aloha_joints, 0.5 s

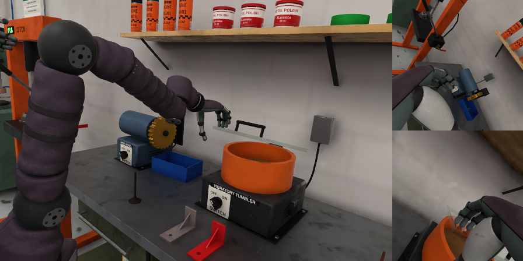R joints 40 -15 -3 123 -121 11 109, 447 -622 314, 29 -32 -90, 60 -67 44, 75, tips 15 -3 140, 20 87 141, 4 88 141, -13 88 136, -27 90 121. L joints -58 -27 2 111 -34 53 121, 373 26 603, 27 -92 -29, -87 -36 34, 114, tips 15 24 137, 21 -109 141, 4 -109 141, -13 -110 136, -28 -111 118. Torso joints 525. Camera -522 -483 547, 97 -8 -24, -6 -100 7
[-1.006, -0.467, 0.030, 1.929, -0.599, 0.929, 2.111, 1.00, 0.015, 0.024, 0.137, 0.021, -0.109, 0.141, 0.004, -0.109, 0.141, -0.013, -0.110, 0.136, -0.028, -0.111, 0.118, 0.701, -0.269, -0.051, 2.142, -2.109, 0.191, 1.898, 0.66, 0.015, -0.003, 0.140, 0.020, 0.087, 0.141, 0.004, 0.088, 0.141, -0.013, 0.088, 0.136, -0.027, 0.090, 0.121, 0.525]

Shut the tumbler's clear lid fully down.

[-1.005, -0.467, 0.031, 1.929, -0.600, 0.929, 2.112, 1.00, 0.015, 0.024, 0.137, 0.021, -0.109, 0.141, 0.004, -0.109, 0.141, -0.013, -0.110, 0.136, -0.028, -0.111, 0.118, 0.496, -0.222, -0.308, 2.207, -2.411, 0.219, 2.155, 0.65, 0.015, -0.003, 0.140, 0.021, 0.087, 0.141, 0.004, 0.086, 0.141, -0.013, 0.088, 0.136, -0.027, 0.090, 0.120, 0.525]
